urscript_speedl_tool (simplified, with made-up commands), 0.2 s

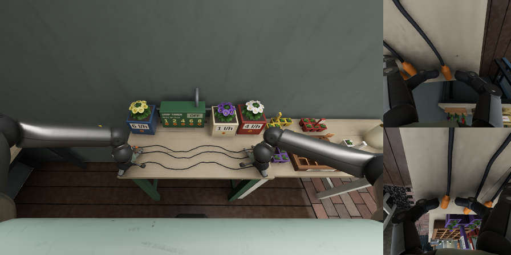R 352 762 297, 28 95 13, -27 -5 96, 28, tips 0 -24 129, 23 103 129, 0 22 130, -23 102 129. L -340 762 301, -28 95 15, -34 5 -94, 28, tips 0 23 129, 23 -101 131, 0 -22 131, -23 -97 134. Base. Head 0 54. Camera 1608, 0 81 58, 100 0 0

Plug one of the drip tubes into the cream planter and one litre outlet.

right: speedl(in_tool([0.006, -0.004, 0.025, 0.00, 0.00, 0.00]), a=5)
right: rq_move(198)
right: set_thumb([0.000, 0.000, 0.000])
right: set_index([0.000, 0.000, 0.000])
right: set_middle([0.000, 0.000, 0.000])
right: set_ring([0.000, 0.000, 0.000])
left: speedl(in_tool([0.015, 0.006, 0.033, 0.01, -0.01, 0.00]), a=5)
left: rq_move(198)
left: set_thumb([0.000, 0.000, 0.000])
left: set_index([0.000, 0.000, 0.000])
left: set_middle([0.000, 0.000, 0.000])
left: set_ring([0.000, 0.000, 0.000])
set_base([0.000, 0.000, 0.00])
set_head([0.00, 0.00])
